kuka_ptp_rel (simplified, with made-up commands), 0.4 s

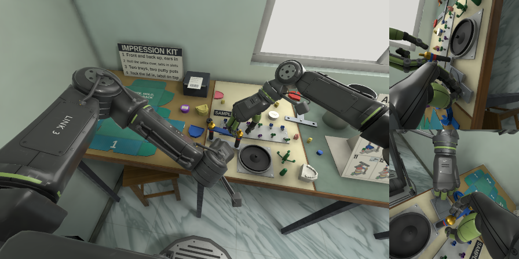R joints 79 30 -82 76 115 -77 -71, 489 -82 104, 0 0 -100, -38 93 0, 31, tips 15 24 124, 24 70 125, 7 69 125, -10 41 66, -22 39 59. L joints 86 13 -117 119 28 -81 75, 405 -4 28, 29 32 -90, -77 64 -2, 0, tips 12 -40 123, 23 -45 122, 7 -52 124, -10 -41 61, -22 -40 55. Torso joints 447. Base. Camera 97 11 561, 63 11 -77, 17 -98 0

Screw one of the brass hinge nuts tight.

R: PTP_REL {A1 -0.42, A2 -0.03, A3 -0.40, A4 -0.16, A5 -0.05, A6 0.63, A7 -1.01}
R: GRIP(30.8)
